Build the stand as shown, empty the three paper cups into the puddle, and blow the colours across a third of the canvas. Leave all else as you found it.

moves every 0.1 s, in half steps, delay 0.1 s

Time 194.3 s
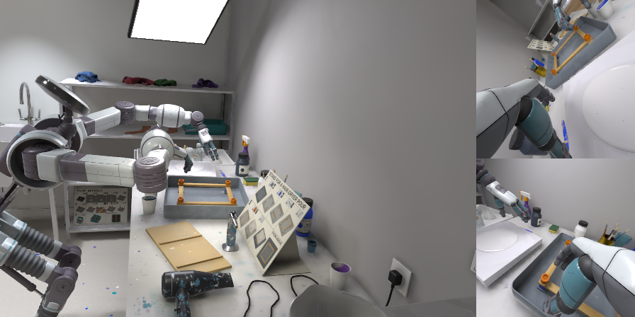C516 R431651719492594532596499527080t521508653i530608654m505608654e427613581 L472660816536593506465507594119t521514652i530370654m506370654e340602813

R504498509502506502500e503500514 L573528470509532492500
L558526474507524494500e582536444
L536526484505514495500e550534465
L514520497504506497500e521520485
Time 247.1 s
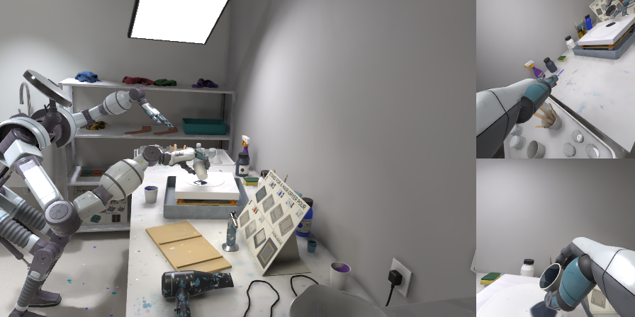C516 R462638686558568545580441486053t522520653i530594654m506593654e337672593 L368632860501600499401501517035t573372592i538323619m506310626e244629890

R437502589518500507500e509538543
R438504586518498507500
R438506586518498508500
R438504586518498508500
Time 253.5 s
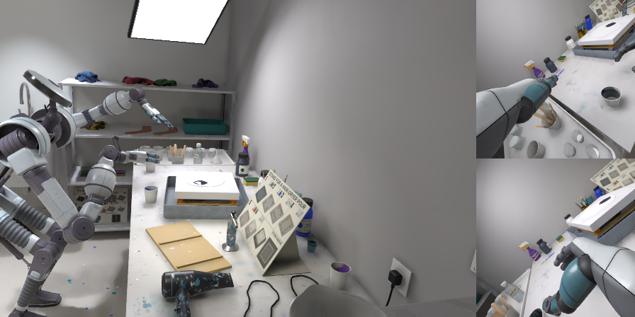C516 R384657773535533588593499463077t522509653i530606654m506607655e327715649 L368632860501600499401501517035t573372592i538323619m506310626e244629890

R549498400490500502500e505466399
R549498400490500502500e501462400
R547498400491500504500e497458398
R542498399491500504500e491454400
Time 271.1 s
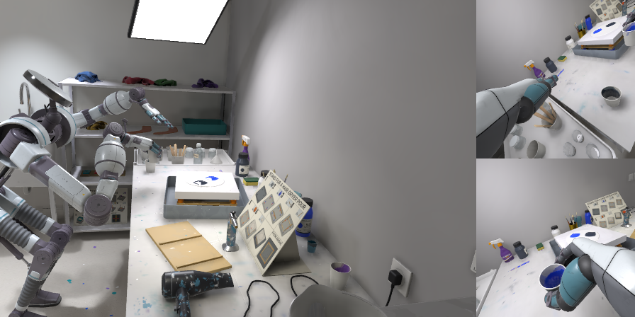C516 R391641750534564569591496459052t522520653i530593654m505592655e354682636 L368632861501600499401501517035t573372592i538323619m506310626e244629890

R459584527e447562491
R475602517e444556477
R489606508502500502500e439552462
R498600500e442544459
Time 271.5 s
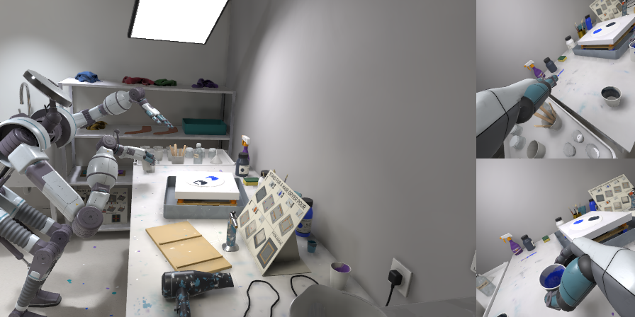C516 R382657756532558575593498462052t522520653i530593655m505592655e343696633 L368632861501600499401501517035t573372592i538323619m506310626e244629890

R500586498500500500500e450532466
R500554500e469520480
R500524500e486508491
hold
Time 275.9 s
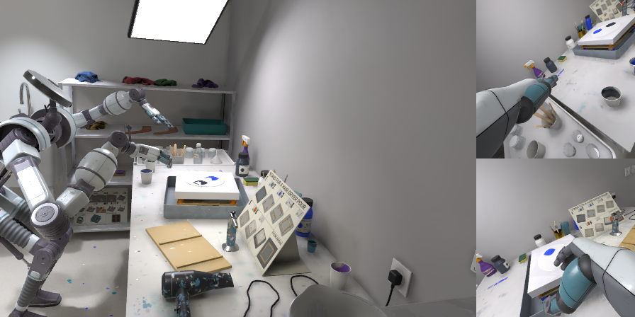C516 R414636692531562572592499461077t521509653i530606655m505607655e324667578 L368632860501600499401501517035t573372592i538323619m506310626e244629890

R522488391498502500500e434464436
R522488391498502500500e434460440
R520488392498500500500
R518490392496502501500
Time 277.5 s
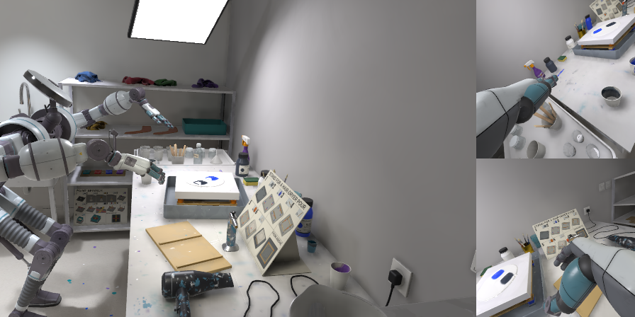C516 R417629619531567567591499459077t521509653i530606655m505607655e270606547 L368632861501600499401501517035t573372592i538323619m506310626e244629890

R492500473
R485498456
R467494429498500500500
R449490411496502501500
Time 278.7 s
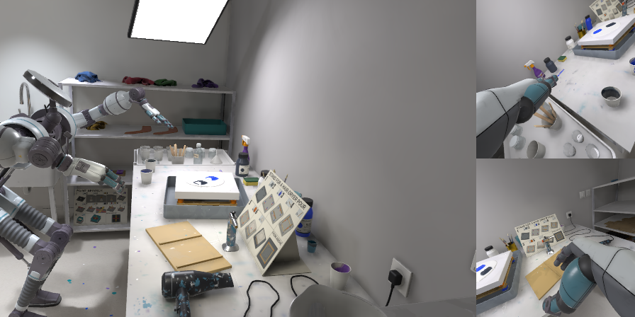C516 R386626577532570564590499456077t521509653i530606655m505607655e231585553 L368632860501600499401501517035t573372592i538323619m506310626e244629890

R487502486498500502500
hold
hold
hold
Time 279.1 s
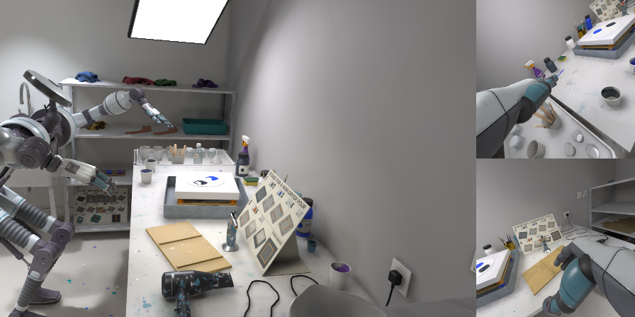C516 R381626573531571563590499456077t521509653i530606655m505607655e226586554 L368632861501600499401501517035t573372592i538323619m506310626e244629890

B500499500
B501497501
B502495502
B503493503
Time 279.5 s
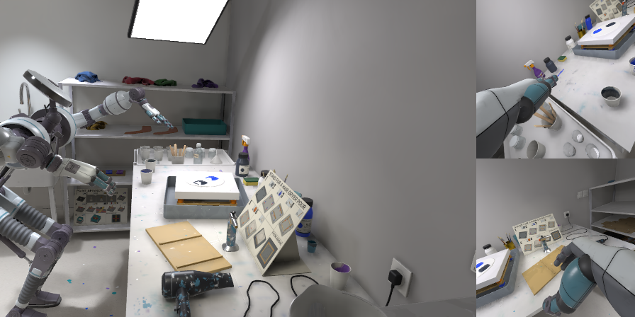C516 R382625572531571563590499456077t521509653i530606655m505607655e227586553 L368632860501600499401501517035t573372592i538323619m506310626e244629889

B503491504
R500500498 B504488505
B505485507
B506483508
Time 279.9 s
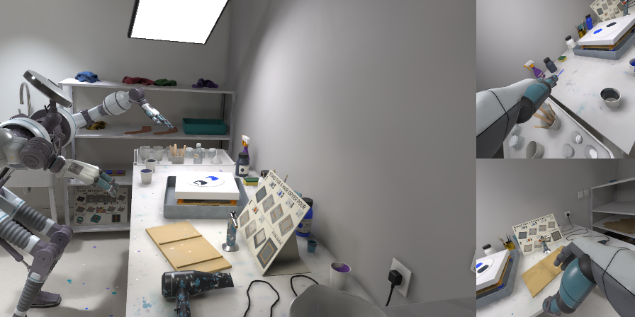C516 R385625570530571563590499457077t521509653i530606655m505607655e230586550 L368632858501600499401501516035t573372592i538323619m506310626e244629886

B507481508
B507479509
B508477510
B509475511
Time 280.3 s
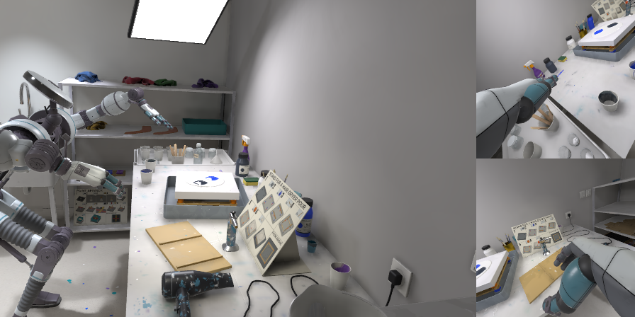C516 R393626566528571564592499460077t521509653i530606655m505607655e240586540 L368632853501600499401501513035t573372592i538323619m506310626e243629876

B510472512
R502502500 B510471513
B511469513
B511468514
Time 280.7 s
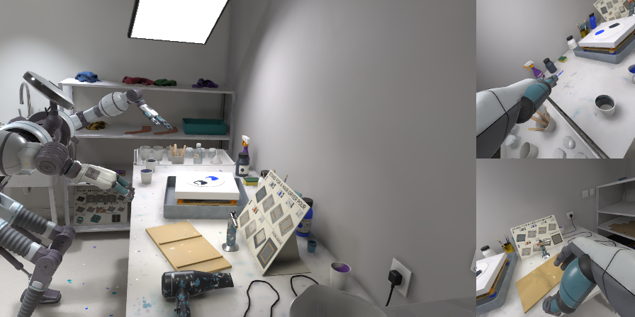C516 R404626560526571565593499463077t521509653i530606655m505607655e252586528 L368632846501600499400501509035t573372592i538323619m506310626e242629865

B512466515
B512465515
B513464515
B513463516
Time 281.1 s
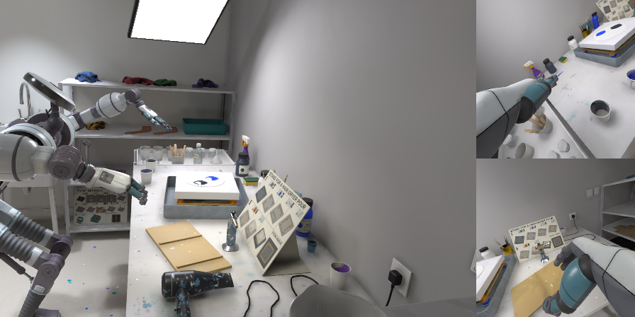C516 R415625555524571566594499467077t521509653i530606655m505607655e263586518 L368632839501600499400501506035t573372592i538323619m506310626e242629854

B514462517
B514461517
B514460517
B514460518
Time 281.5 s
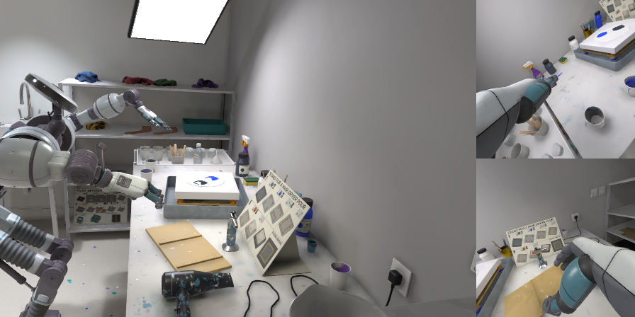C516 R432626548520571567596499472077t521509653i530606655m505607655e285586501 L369632829501600499400501500035t573372592i538323619m506310626e242629835

B515460518
B515460518
B514459517
B514459517
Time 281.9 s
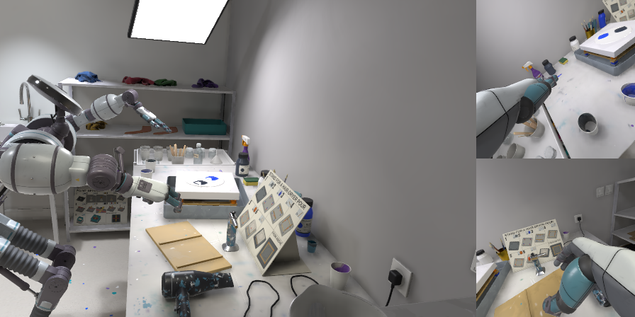C516 R448626542516571568597499478077t521509653i530606655m505607655e304586487 L371632820501600499400501495035t573372592i538323619m506310626e244629819

B514460517
B514461518
B514461517
B514462517
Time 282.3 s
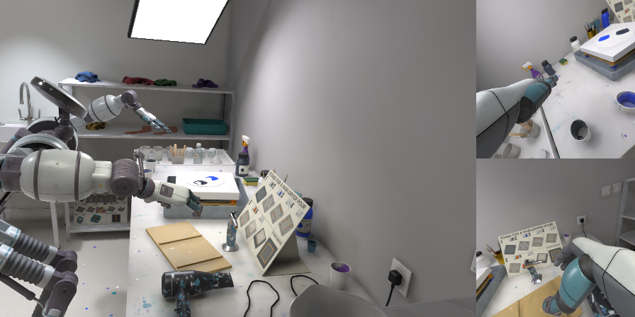C516 R462626537513571569598499482077t521509653i530606655m505607655e318586478 L372632811501600499400501490035t573372592i538323619m506310626e245629807

B514463516
B513464516
B512465515
B512466515
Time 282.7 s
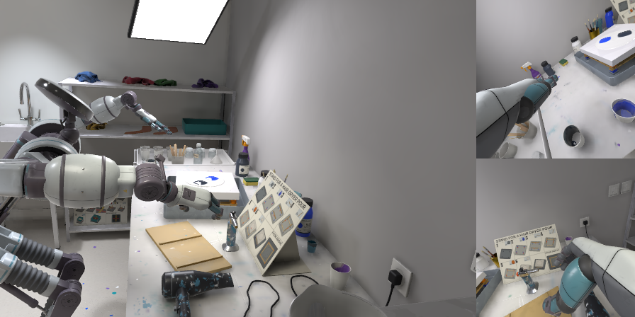C516 R480626533509571570599499487077t521509653i530606655m505607655e341586465 L375632802501600499401501485035t573372592i538323619m506310626e248629788

B511468514
B511469513
B510471512
B510473512
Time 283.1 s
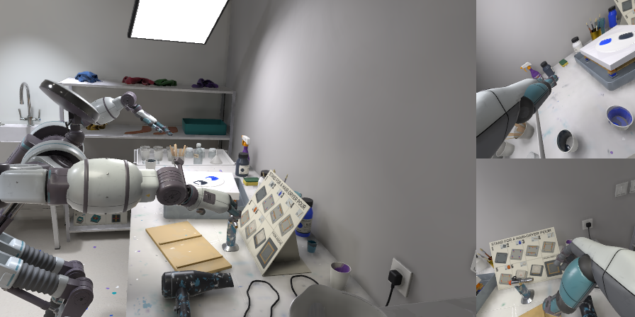C516 R492626531507571570600499491077t521509653i530606655m505607655e354586458 L377632795501600499402501481035t573372592i538323619m506310626e251629779

B509475511
B508476510
B507478509
B507481509
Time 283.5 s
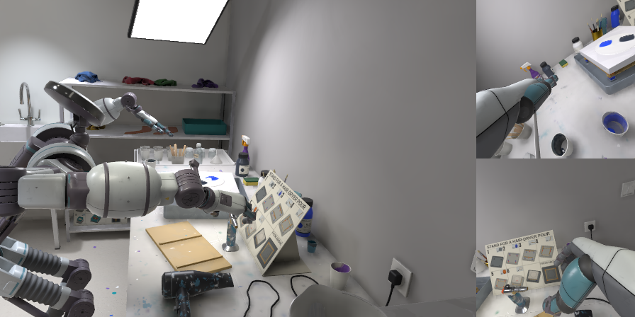C516 R504626529504571570600499495077t521509653i530606655m505607655e370586450 L379632789501600499403501477035t573372592i538323619m506310626e254629767

B506484508
B505486506
B504488505
B503490504
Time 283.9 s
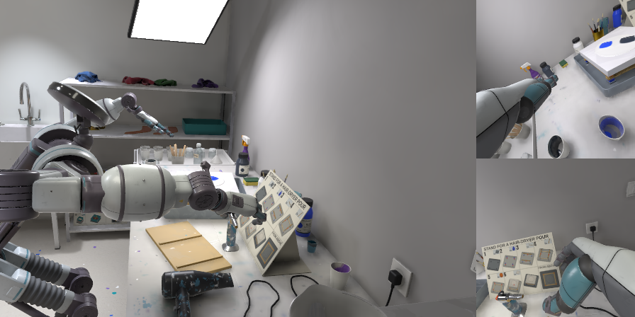C516 R511626528503571570600499497077t521509653i530606655m505607655e378586447 L380632785501600499403501475035t573372592i538323619m506310626e256629761

B502492503
B502495502
hold
hold
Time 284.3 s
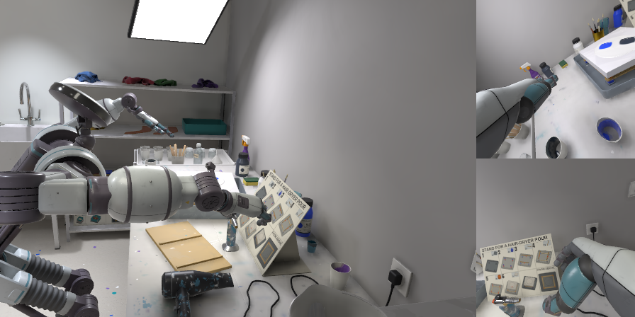C516 R513626527502571570600499498077t521509653i530606655m505607655e380586446 L381632783501600499403501474035t573372592i538323619m506310626e256629759

hold
hold
hold
hold
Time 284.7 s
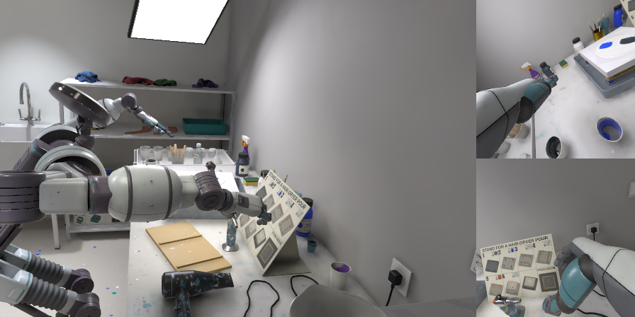C516 R513625528502571570600499498077t521509653i530606655m505607655e380586446 L381632784501600499403501474035t573372592i538323619m506310626e256629759

hold
hold
R522508499502502500500
R548518496506506499500
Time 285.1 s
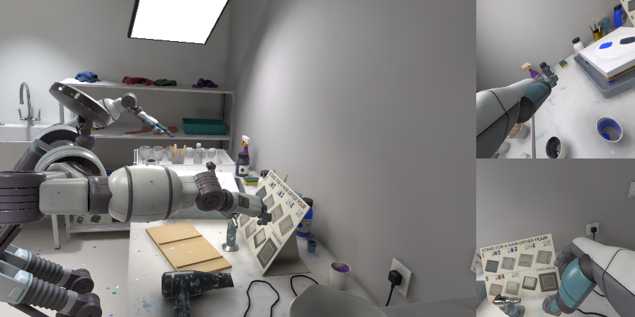C516 R514626528502571570600499498077t521509653i530606655m505607655e382586446 L381632784501600499403501474035t573372592i538323619m506310626e256629759

R574532495510508498500
R591538495512510498500
R599540496512512498500
R599540494512514498500
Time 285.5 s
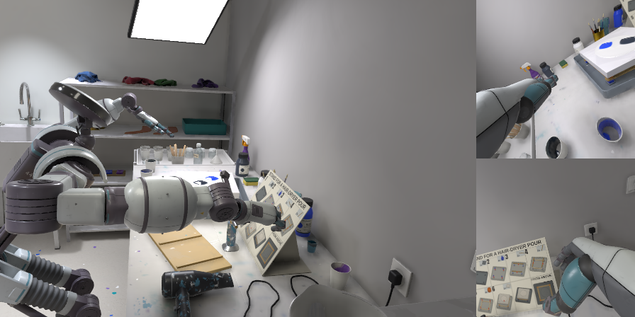C516 R531632527507566575600499492077t521509653i530606655m505607655e396595447 L381632784501600499403501474035t573372592i538323619m506310626e256629759

R597538494512514498500
R599538494511514496500
R599540494511514496500
R599540494511514496500
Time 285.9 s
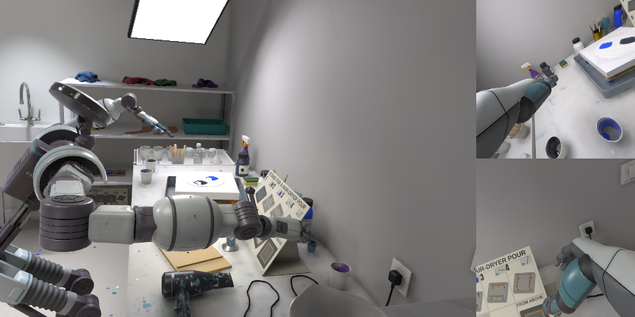C516 R552640526515559579598498483077t521509653i530606655m505607655e412606452 L381632784501600499403501474035t573372592i538323619m506310626e256629759

R599540494512514498500
R599538496512514498500
R599538496511514496500
R599540494511514496500
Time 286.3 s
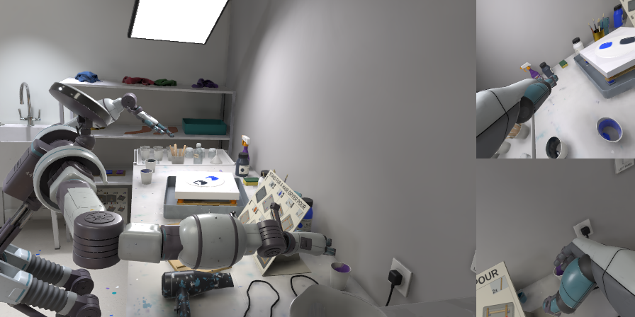C516 R571646525522552583597499475077t521509653i530606655m505607655e423616457 L381632784501600499403501474035t573372592i538323619m506310626e256629759

R597542494511514496500
R587544496512514498500
R561548497508510498500
R532548497
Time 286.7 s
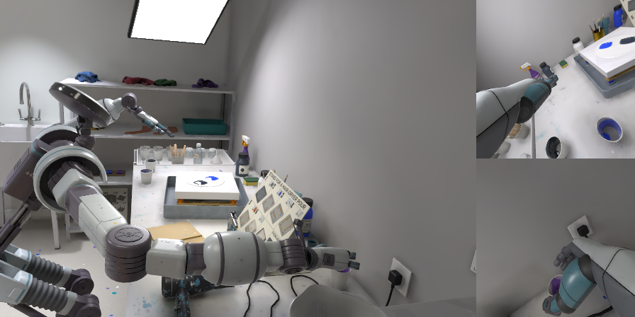C516 R591655524530544585594499467077t521509653i530606655m505607655e438630468 L381632784501600499403501474035t573372592i538323619m506310626e256629759

R512530498
hold
R500500498
hold
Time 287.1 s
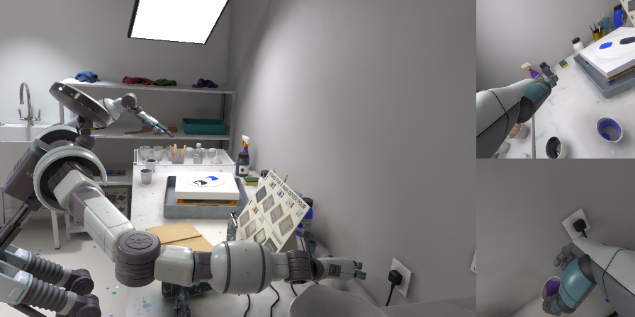C516 R596661523532543584594499465077t521509653i530606655m505607655e441635471 L381632784501600499403501474035t573372592i538323619m506310626e256629759

R502502502
R505510505
R509518512
R512530520
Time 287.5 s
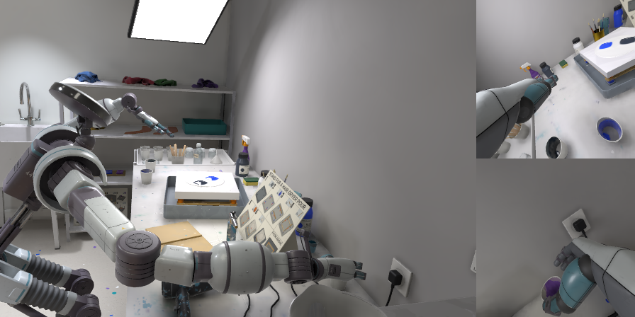C516 R596663524532543584594499465077t521509653i530606655m505607655e442637473 L381632784501600499403501474035t573372592i538323619m506310626e256629759

R514538526e514514518
R512542528
R510538527
R509534523
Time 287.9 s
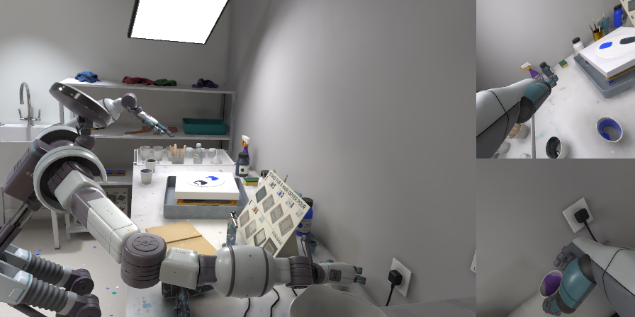C516 R599670529532543584594499465077t521509653i530607655m505607655e444639476 L381632784501600499403501474035t573372592i538323619m506310626e256629759

R508524517
R502514510
R500504502500502500500
hold
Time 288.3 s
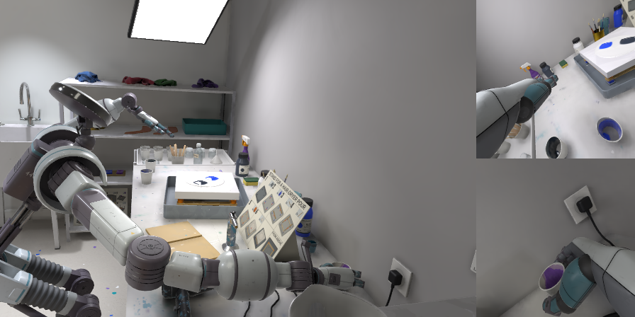C516 R600675533532543584594499465077t521509653i530606655m505607655e446643478 L381632784501600499403501474035t573372592i538323619m506310626e256629759

hold
Rt500502500i500498500m500498500
Rt500506500i500495500m500495500
hold
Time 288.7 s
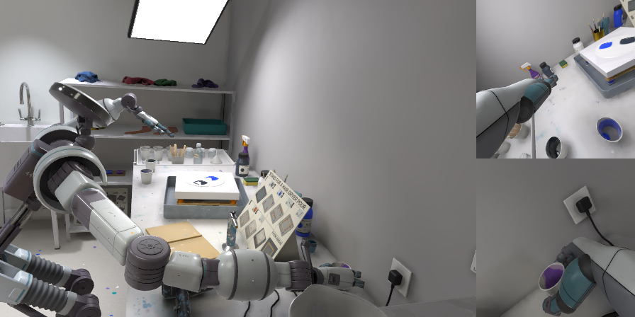C516 R600675532533543584593499464077t521510653i530606655m505607655e446642478 L381632784501600499403501474035t573372592i538323619m506310626e256629759

Ri500495500m500495500
Rt500504500i500495500m500495500
Ri500495500m500495500
Rt500504500i500495500m500494500
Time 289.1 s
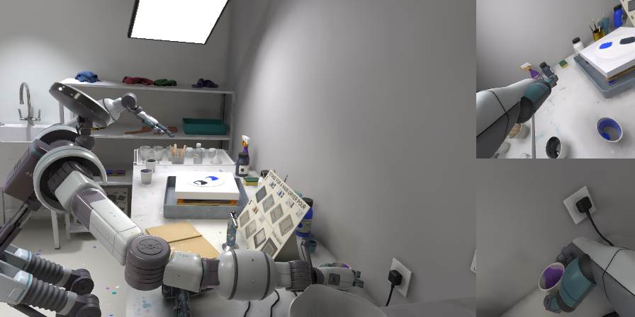C516 R600675532533543584593499464063t522516653i530599655m505600655e446642478 L381632784501600499403501474035t573372592i538323619m506310626e256629759

Rt500504500i500495500m500494500
Rt500499500i500501500m500494500
Ri500501500m500494500
Rt500503500i500498500m500499500
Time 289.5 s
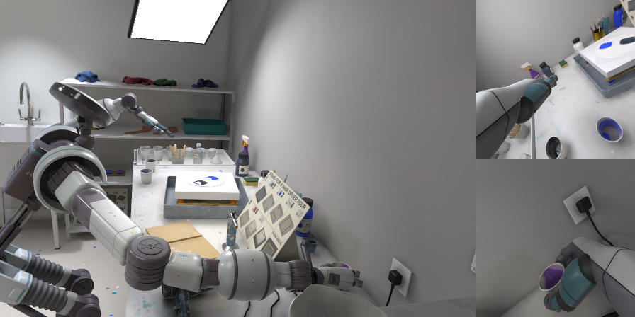C516 R600675532533543584593499464059t521516653i530597655m505594655e446642478 L381632784501600499403501474035t573372592i538323619m506310626e256629759

Rt500507499i500496499m500500499
R500496500
R500474500i500496499m500498499
R500446500t500505500i500496500
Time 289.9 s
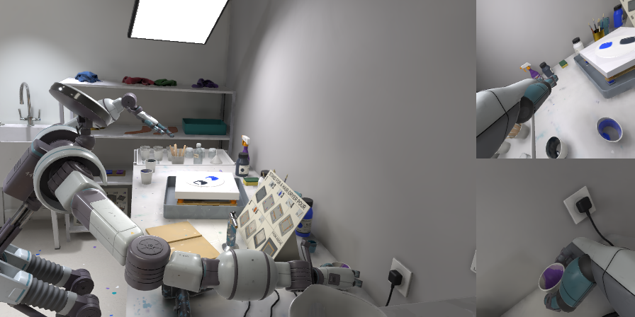C516 R600675532533543584593499464057t521518653i530596654m505594655e446642478 L381632784501600499403501474035t573372592i538323619m506310626e256629759

R498416500
R498398500
R500388498
R498388500e501460494
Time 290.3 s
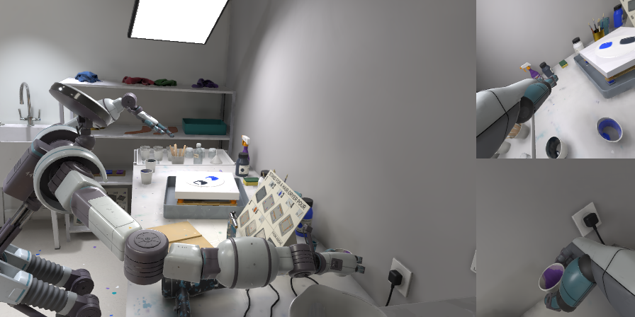C516 R600659532533543584593499464056t521518653i530595654m505593654e445635476 L381632784501600499403501474035t573372592i538323619m506310626e256629759

R500388500e502464498
R500388498e504470501
R498390500e509470504
R498388500
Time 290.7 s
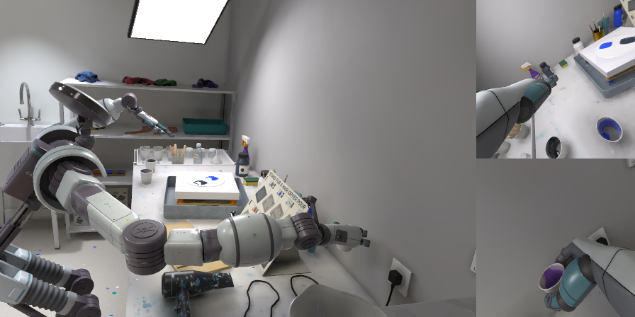C516 R600632532533543584593500464055t521518653i530595654m505593654e446626476 L381632784501600499403501474035t573372592i538323619m506310626e256629759

R497388505
R490392512
R476404530500498498500
R462418551500496498500
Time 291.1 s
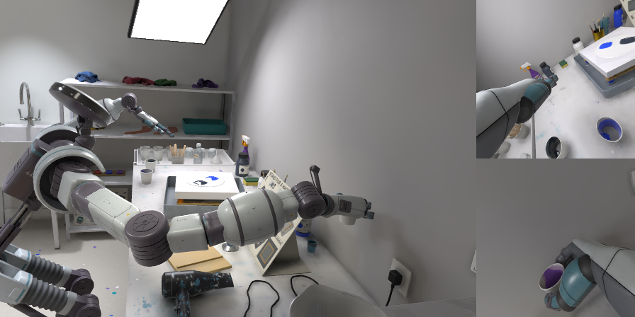C516 R598609534533543584593500464055t521519653i530595654m505593654e448621477 L381632784501600499403501474035t573372592i538323619m506310626e256629759

R447444570500494500500
R439470580502490500500e482492481
R434490585502490500500e479490478
R434498587500490500500t501505500i500497500m500498500
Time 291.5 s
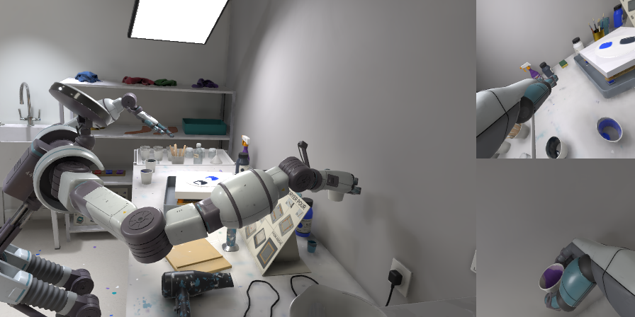C516 R588599547529543585595499468055t521519653i530595654m505593654e446620475 L381632784501600499403501474035t573372592i538323619m506310626e256629759

R433500588500490500500
R433502588500490500500
R433502588500490500500
R434500587500492502500
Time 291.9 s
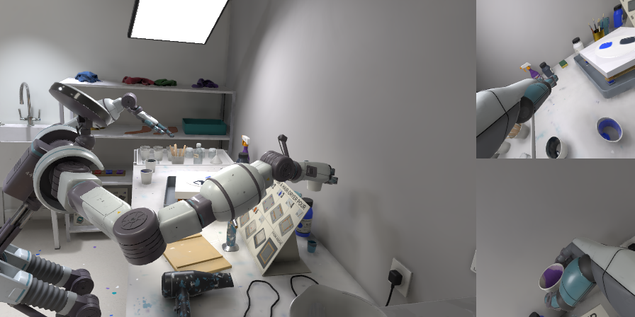C516 R574598566524543587596498474054t522519653i530595655m505593655e443619472 L381632784501600499403501474035t573372592i538323619m506310626e256629759

R434500587500492502500
R433500588500490500500
R433502588500490500500e508496507
R433500588500490500500e510494510
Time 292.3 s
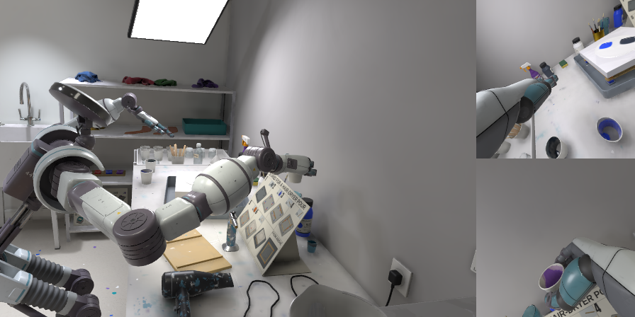C516 R559598585519543588598499479054t522519653i530594655m505592655e443620472 L381632784501600499403501474035t573372592i538323619m506310626e256629759

R433498588500490500500
R434502587500492502500
R434502587500492502500
R433500588500490500500
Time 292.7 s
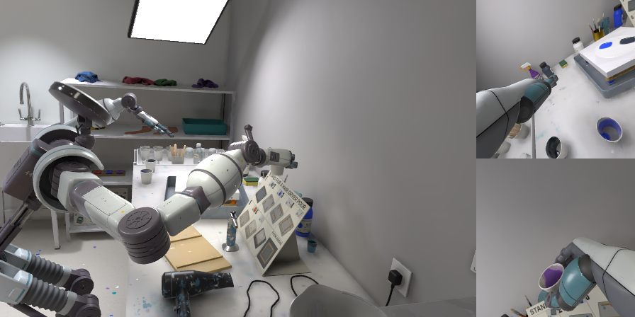C516 R543599606514543589599499485054t522520653i530594655m505592655e447620476 L381632784501600499403501474035t573372592i538323619m506310626e256629759

R433500588500490500500e526500527
R433500588500492500500e529500531
R433498588500492500500e532500536
R435500589500492500500
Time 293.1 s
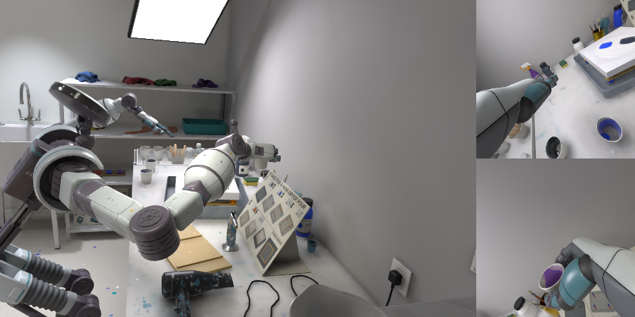C516 R530598623509543590600499491053t522520653i530594655m505592655e452620481 L381632784501600499403501474035t573372592i538323619m506310626e256629759

R434500587500490500500
R434502587500490502500
R433500588500492502500e538498555
R433500588500492500500
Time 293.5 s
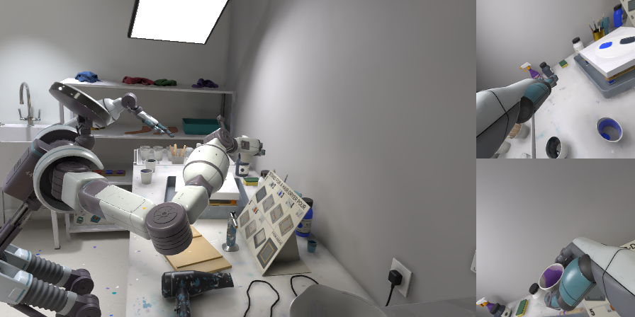C516 R515599642503543590600499497053t522520653i530594655m505592655e460622491 L381632784501600499403501474035t573372592i538323619m506310626e256629759

R433498588500492500500
R434502587500492500500e540504573
R435500589500492500500e539496578
R434500587500492500500e537500578
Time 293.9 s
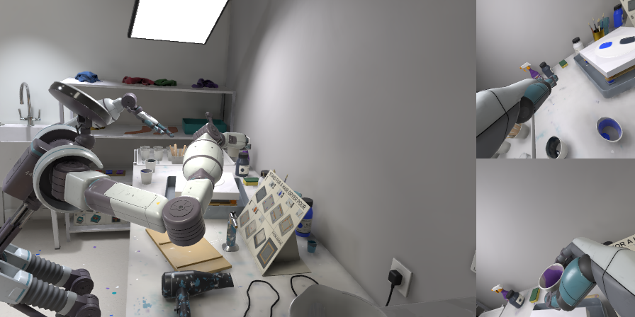C516 R501599661498543590600499503053t522520653i530594655m505592655e468622506 L381632784501600499403501474035t573372592i538323619m506310626e256629759

R433504588500490500500e533504581
R434512585500490500500e529508580
R439532578500492500500e523516571
R447558568500494500500e517530560
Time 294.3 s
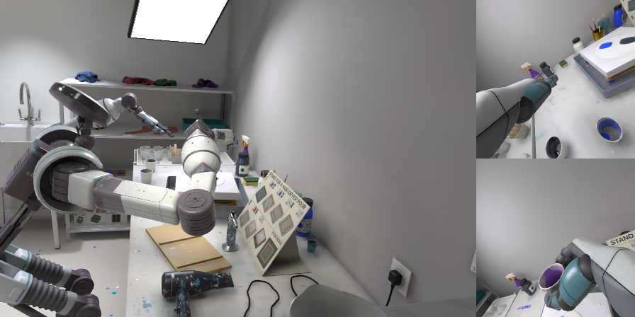C516 R485600682491543590600499510053t522520653i530594655m505592655e477623527 L381632784501600499403501474035t573372592i538323619m506310626e256629759

R465584546e507548535
R481600526t499504500e499558515
R492610510e492564493
R496608501e487562488
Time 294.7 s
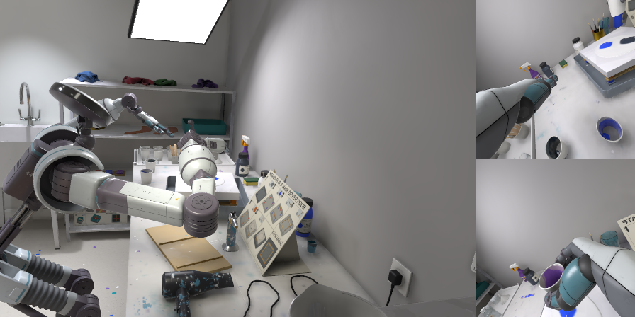C516 R478619691490543590599499512053t521520654i530594655m505592655e477634532 L381632784501600499403501474035t573372592i538323619m506310626e256629759

R500596498498500498500e489550486
R500576498492500493500e492528493
R500540498481500486500
R498508498471500479500
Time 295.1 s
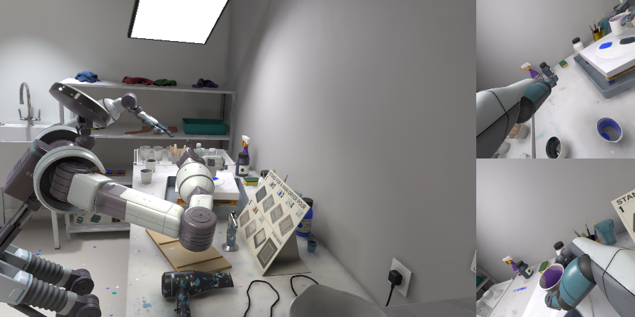C516 R478637691491545589599497512053t521519654i530594655m505592655e475641530 L381632784501600499403501474035t573372592i538323619m506310626e256629759

R498492500469500478500
R498490500469500478500
R498490502469500478500t501504499e513444534
R498490502471500478500e511446534
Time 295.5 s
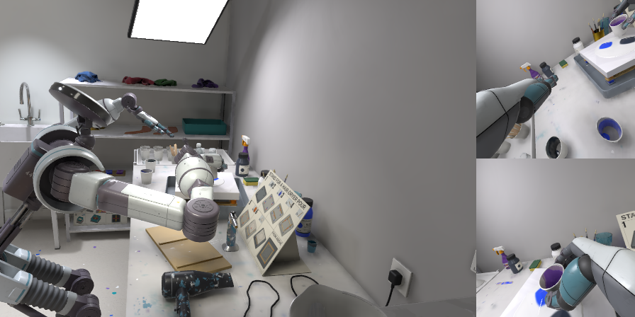C516 R478638690501566575597483514053t521519654i530594655m505592655e478630537 L381632784501600499403501474035t573372592i538323619m506310626e256629759

R498494500481500486500
hold
hold
hold
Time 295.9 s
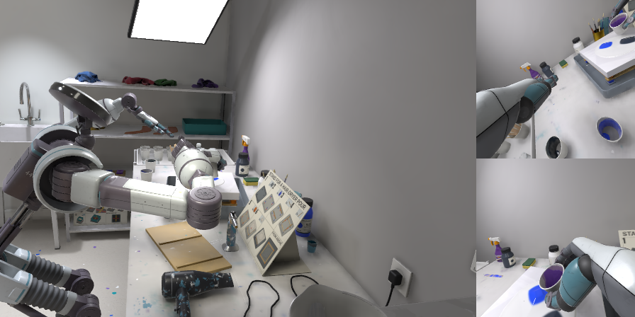C516 R478637690507574567596476517053t521520653i530594655m505592655e479626540 L381632784501600499403501474035t573372592i538323619m506310626e256629759

hold
R498496502486500491500
R497494505476500483500
R495494505476500481500
